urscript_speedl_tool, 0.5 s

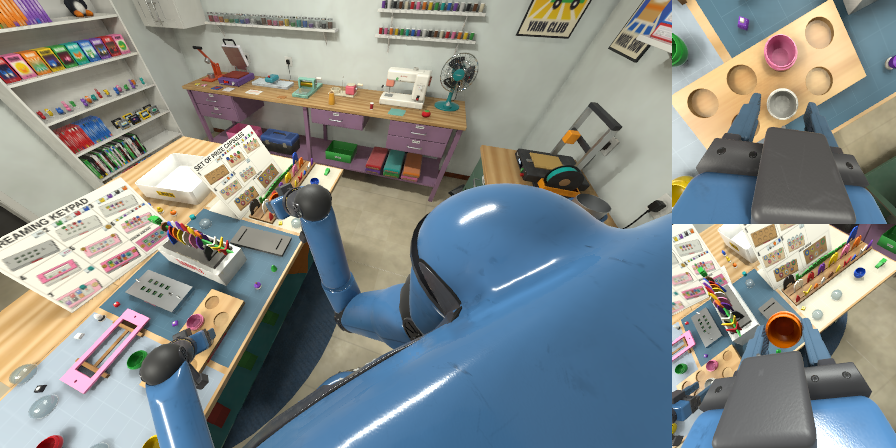R -163 442 471, -52 58 62, 77 0 64, 49. L -413 738 183, -25 87 42, 86 0 51, 63. Base. Head -40 49. Camera 1630, 0 75 66, 100 0 0

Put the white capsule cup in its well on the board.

speedl(in_tool([0.000, 0.000, 0.000, 0.00, 0.00, 0.00]), a=5) # right
rq_move(128) # right
speedl(in_tool([0.028, 0.000, -0.052, 0.00, 0.00, 0.00]), a=5) # left
rq_move(83) # left
set_base([0.000, 0.000, 0.000])
set_head([0.00, 0.00])
